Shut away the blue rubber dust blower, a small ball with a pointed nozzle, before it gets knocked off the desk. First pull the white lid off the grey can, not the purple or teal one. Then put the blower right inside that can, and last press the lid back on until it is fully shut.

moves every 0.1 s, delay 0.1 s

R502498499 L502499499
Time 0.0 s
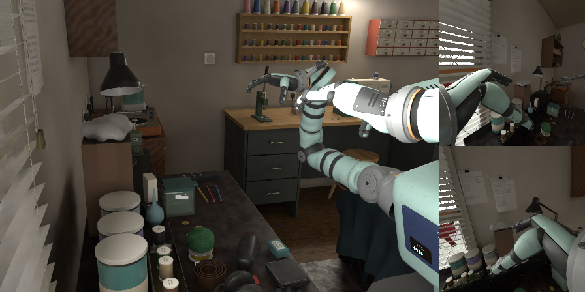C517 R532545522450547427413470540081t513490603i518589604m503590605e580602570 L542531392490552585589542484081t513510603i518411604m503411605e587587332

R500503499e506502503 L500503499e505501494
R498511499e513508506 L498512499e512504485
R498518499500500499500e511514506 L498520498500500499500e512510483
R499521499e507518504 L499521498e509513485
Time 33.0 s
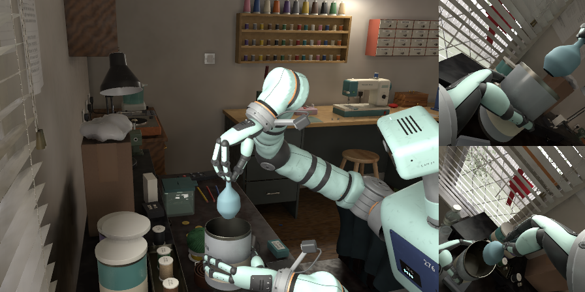C517 R506569427488599490408485463000t514533604i518542605m503545605e536578496 L506610423454500589589501546081t513512603i517412604m503414606e581650343

hold
hold
hold
R501510497501500500500
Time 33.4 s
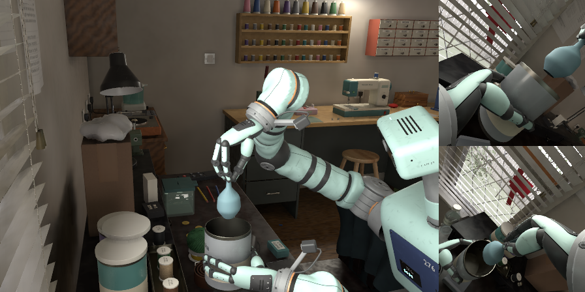C517 R506569427488599490408485463000t514533604i518542605m503545605e536578496 L506610423454500589589501546081t513512603i517412604m503414606e581650343

R501523495502500500500
R501532496
R501537497501500501500
R501539498e490530505
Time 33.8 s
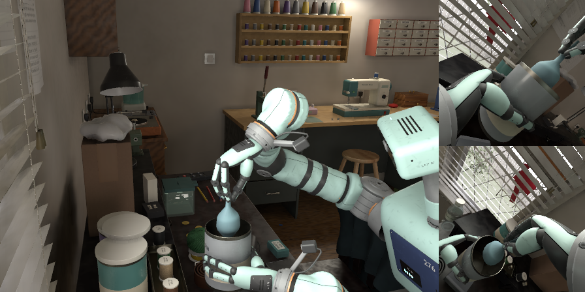C517 R506581425487599491408485463000t514533604i518542605m503545605e534583497 L506610423454500589589501546081t513512603i517412604m503414606e581650343

R501537499t500507498i499496498e491530504
R501529499500500499500t500506498
R502521500
R502515500 Lt498473503
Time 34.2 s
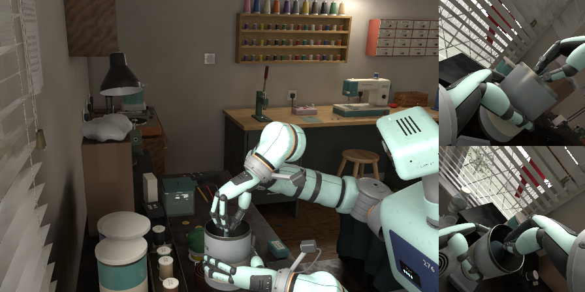C517 R505596424487599492408485463000t513533604i517542605m503545605e531594500 L506610423454500589589501546081t513512603i517412604m503414606e581650343

R501511500
R501505500
hold
hold
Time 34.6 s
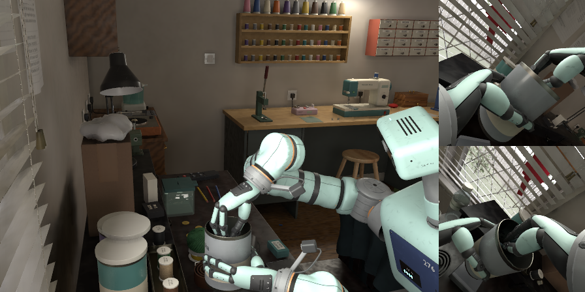C517 R505601424487599492408485463000t513533604i517542604m503545605e530597502 L506610423454500589589501546081t513512603i517412604m503414606e581650343

R502498500
Rt500503499i500500499m501500500
Rt500497500i500506501m500505500
Rt499494501i500510501m500507501
Rt499493501i500510501m500507500
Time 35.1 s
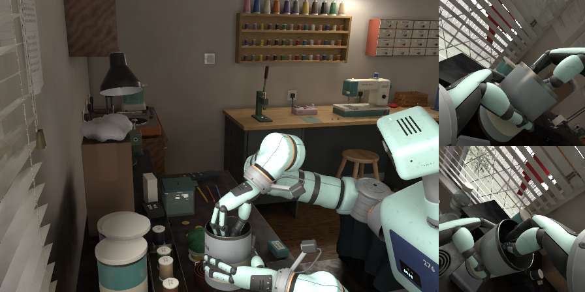C517 R505601424487599492408485463000t513533604i518544604m503547605e530597502 L506610423454500589589501546081t513512603i517412604m503414606e581650343

Ri500508501m501505500
Ri500506500
hold
R501497501
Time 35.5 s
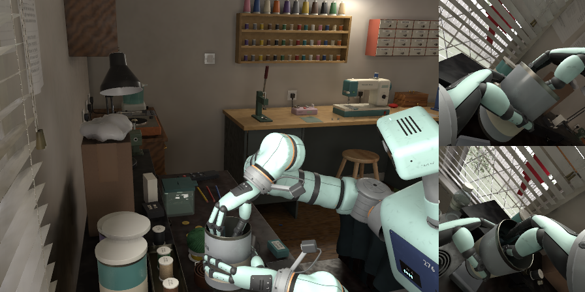C517 R505601424487599492408485463016t512526605i518554606m503554605e530597501 L506610423454500589589501546081t513512603i517412604m503414606e581650343

R501489501
R502479501i500499500
R502473501i500498500m500499500
R501471502i500497500
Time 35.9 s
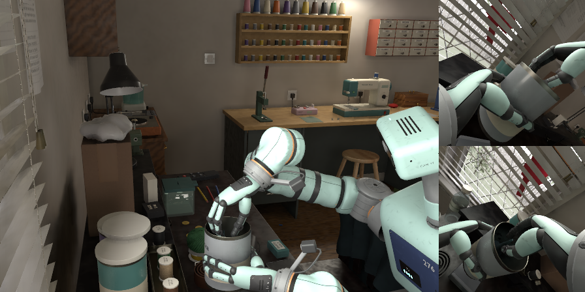C517 R505597424488599492408485463017t512526605i518556605m504554605e531594501 L506610423454500589589501546081t512512602i517412604m503414606e581650343

R501475501e502492491
R502482501e501496493
R501490501
R501495501
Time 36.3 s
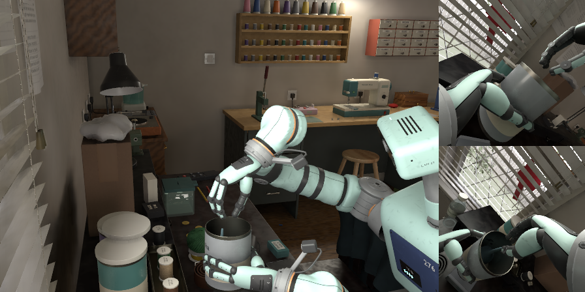C517 R506587425488599492408486463015t512526605i518553605m504553605e532588498 L506610423454500589589501546081t512512602i517412604m503414606e581650343

hold
hold
R491498503501499501500t500498500i500502500m500502500
R478496505503498501500t500492500i500508500m500508500
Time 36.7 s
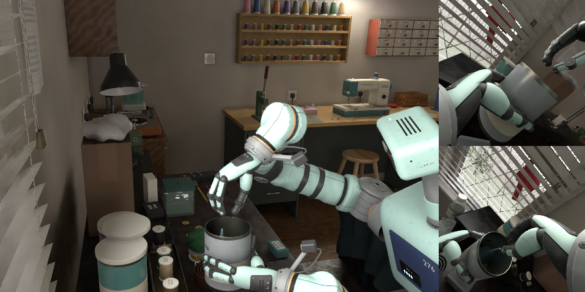C517 R505586425488599492408485463015t512526605i518553605m504553605e533588498 L506610423454500589589501546081t512512602i517412604m503414606e581650343

R468495507504498501500t500487500i500513500m500513500
R461495509505497502500t500483500i500517500m500516500
R457497510507496502500t500481500i500518500m500517500
R457499510508496503500t500481500i500518500m500519500
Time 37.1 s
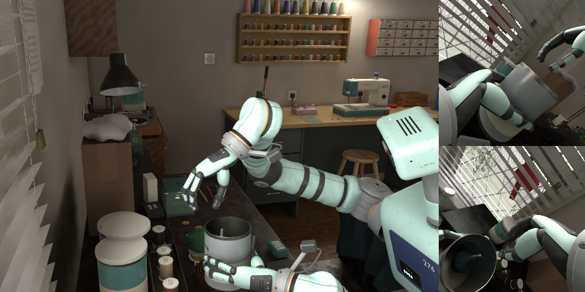C517 R491584428487599497410487459038t512515605i518565605m504565605e532590495 L506610423454500589589501546081t512512602i517412604m503414606e581650343

R457501510509495504500t501481499i500515500m500519500
R457505510510495504500t501482495i500518496m500519497
R460508508511495504500t500482492i500518492m500518493
R465509507511494505500t500483491i500518490m500517491
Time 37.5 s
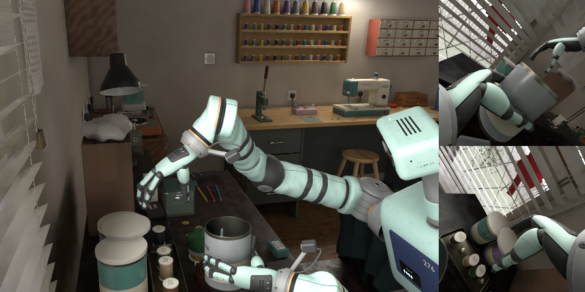C517 R471586432484598510414491451081t513491604i518586605m504588605e533589487 L506610423454500589589501546081t512512602i517412604m503414606e581650343

R475508506509495505500t501487492i500514491m500513492
R484506505506497504500
R492502503503498502500m500504497
Rt499498498
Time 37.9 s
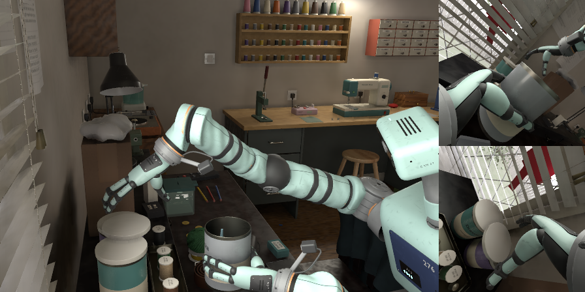C517 R458590435478595521418494444081t514475595i518604595m504605596e535586480 L506610423454500589589501546081t512512602i517412604m503414606e581650343

hold
hold
hold
hold
R503500501
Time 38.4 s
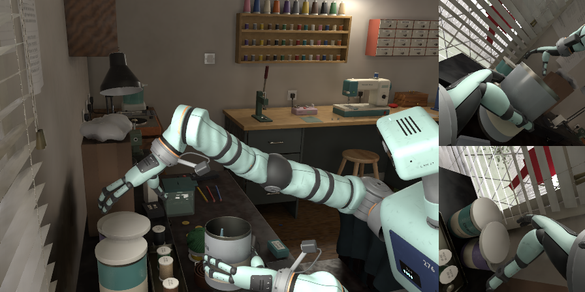C517 R457590435477595522418494443081t513473593i518606594m504607595e536586479 L506610423454500589589501546081t512512602i517412604m503414606e581650343

hold
hold
hold
R498507500499501501500
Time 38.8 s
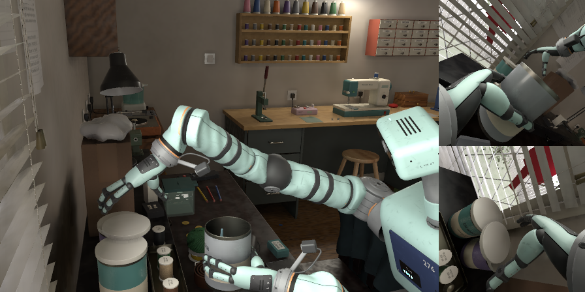C517 R457590435477595522418494443081t513473593i518606594m504607595e536586479 L506610423454500589589501546081t512512602i517412604m503414606e581650343

R493515499499501502500
R494518499500500501500
R497519500
R500517500501500499500
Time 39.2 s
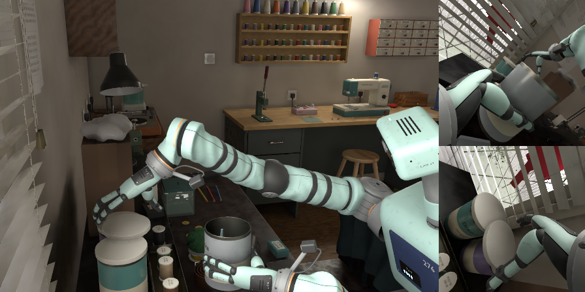C517 R454597434476595522418493443081t513473593i518606594m504607595e534590479 L506610423454500589589501546081t512512602i517412604m503414606e581650343

R502514501501500497500
R503507501
R503502501
hold
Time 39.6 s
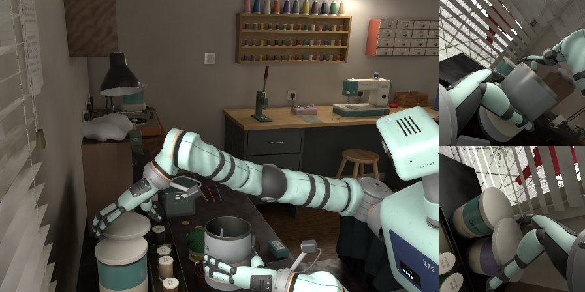C517 R454602434479595523418495443081t513473593i518606594m504607595e533593480 L506610423454500589589501546081t512512602i517412604m503414606e581650343

hold
hold
Rt500505504i500493505m500494504
hold
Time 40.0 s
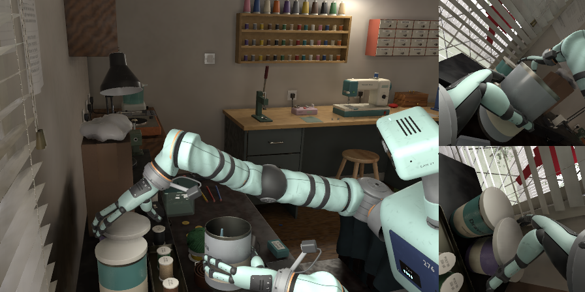C517 R454602434479595523418495443081t513473593i518606594m504606595e533593480 L506610423454500589589501546081t512512602i517412604m503414606e581650343

hold
Ri500493504m500495503
Ri500494504m500495504
Rt500501500i500494503
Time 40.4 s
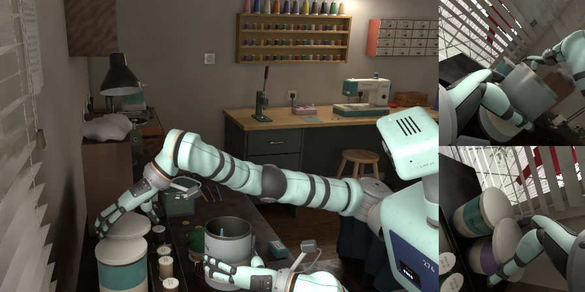C517 R454602434479595523418495443081t513478597i518597600m504599599e533593480 L506610423454500589589501546081t512512602i517412604m503414606e581650343

Rt500503501i500499500m500495503
Rt500505502m500494503
Rm500494503 Lt500473503i500526504
Rt500504502m500495502
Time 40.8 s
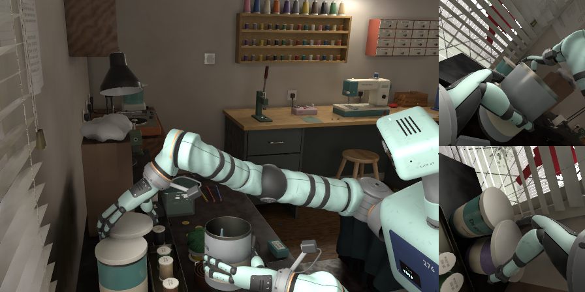C517 R454602434479595523418495443081t513482599i518595601m504593603e533593480 L506610423454500589589501546081t512512602i517412604m503414606e581650343

Rt500503502i500502499m500495501
Rt500499500i500501500m500499500
Rt500506502i500496502m500497501
Rt500514504i500490503m500494501
Rt500519505i500488504m500492501
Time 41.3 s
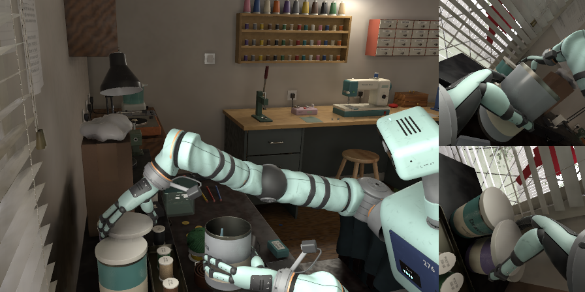C517 R454602434479595523418495443081t513485600i518594601m504591605e533593480 L506610423454500589589501546081t513512602i518412605m503414606e581650343

Rt500516504m500490501
Rt500517504i499490503m500488502
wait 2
R504487501499500502500
R508475502499500503500
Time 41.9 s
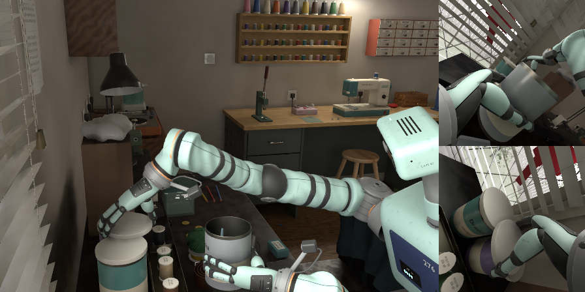C517 R454601434479595523418495443081t513487602i518592602m503591605e533593480 L506610423454500589589501546081t513512602i518412605m503414606e581650343

R519468500499499503500
R531468497498497502500
R541478495498495500500
R547488493499494498500e496507517
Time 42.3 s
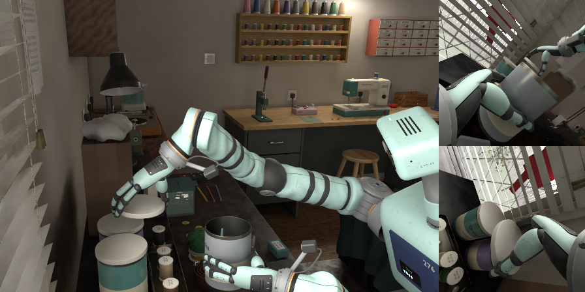C517 R463589433474595520420490441081t513487602i518592602m503591605e533590483 L506610423454500589589501546081t513512602i518412605m503414606e581650343

R548494492500495497500e498505515
R548496492499495497500
R547499492499496497500t499515503i500489503
R545501493500497498500
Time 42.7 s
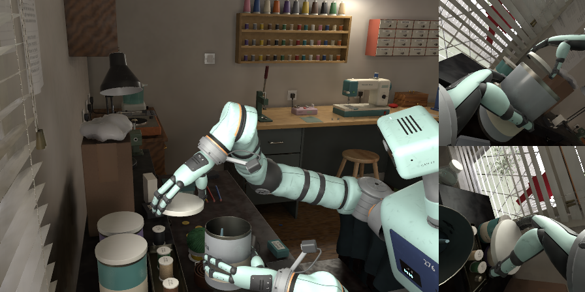C517 R484587429475595516425491435081t513487602i518592602m503591605e531593491 L506610423454500589589501546081t513512602i518412605m503414606e581650343

R543503493500498499500
R541503494499498498500
R534502495
R524501496500499499500
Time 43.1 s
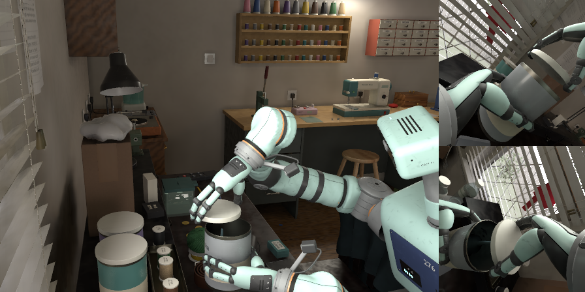C517 R502589427475596515427491432081t513487602i518592602m503591605e531592496 L506610423454500589589501546081t513512602i518412605m503414606e581650343

R513500498t498515502m501487501
R505499500
hold
hold
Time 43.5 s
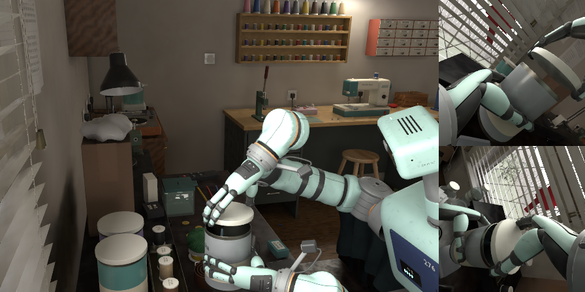C517 R506589426475596515427491432081t513488602i518592602m504592605e532590497 L506610423454500589589501546081t513512602i518412605m503414606e581650343

hold
Rt497513503i499488504m501486502
hold
R501498500
R501497500
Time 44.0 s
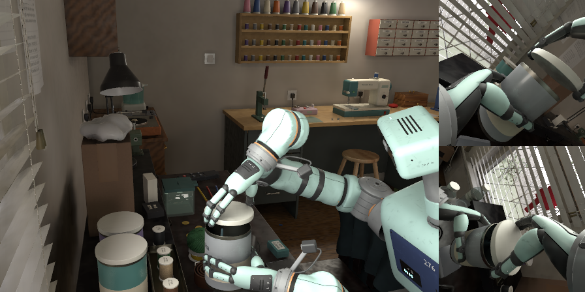C517 R506589426475596515427492432081t512486601i518591603m504590605e532590497 L506610423454500589589501546081t513512602i518412605m503414606e581650343

Rt500516503i499490502m500489501
Lt501473503i498526504
hold
R501499500500500499500t500513502i499488503m501486501
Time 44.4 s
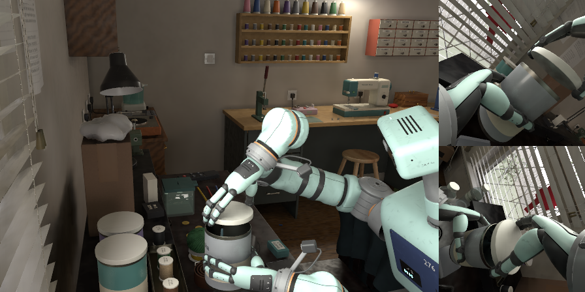C517 R506589426475596515427492432081t512488602i518592602m503592605e532589496 L506610423454500589589501546081t513512603i517412604m503414606e581650343

R500500498501500497500
R499501497503500495500
R498503497503500494500
R499505497502500495500
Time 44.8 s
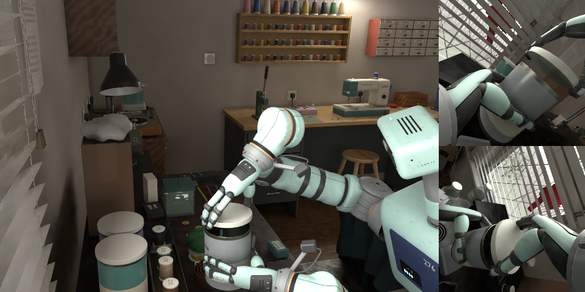C517 R505590425481597518427498432081t514488602i518592602m504592605e532589495 L506610423454500589589501546081t514512603i516412604m503414606e581650343

R501506499501500497500t497512502i499487504
R503506501
R503504503 Lt498473503i500526504m502518500
R503501503499500501500
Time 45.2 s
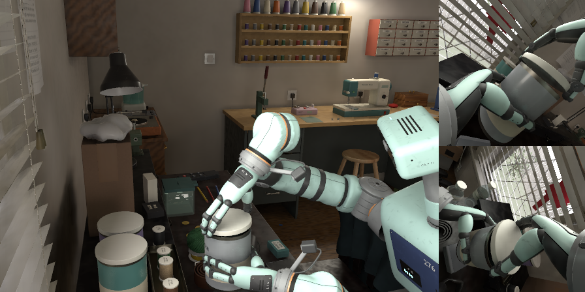C517 R505593424485597519427502432081t513487602i518592602m504591605e532589494 L506610423454500589589501546081t514512603i516412604m503414606e581650343

hold
R502499501499500502500
R502500500498500502500
R502500500498500502500e497511498
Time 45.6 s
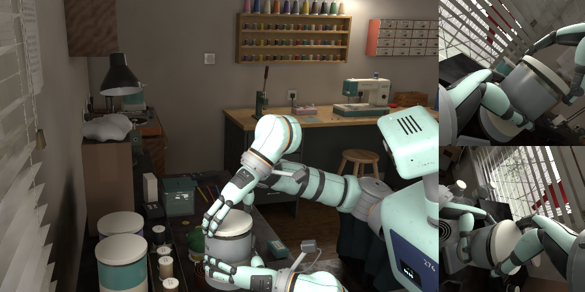C517 R506594425483597517427499432081t512487602i518592602m504591605e532590495 L506610423454500589589501546081t513512602i517412605m504414606e581650343

R502500501498500502500e497511498
R502500501498500502500e498507501
R502499501499500502500 Lt497473503
R502499501499500502500t499512503m501487502
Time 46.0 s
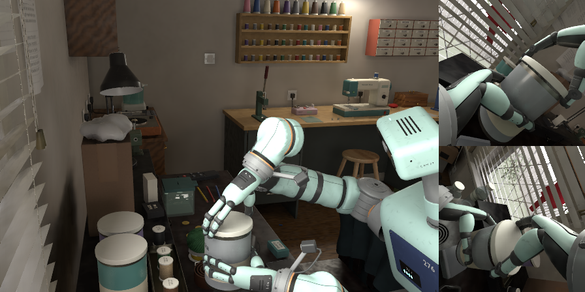C517 R506595425480597514427495432081t512487602i518592602m504591605e531593496 L506610423454500589589501546081t513512602i517412605m504414606e581650343

R502500501498500502500
R501502501
R501505500
R501507500
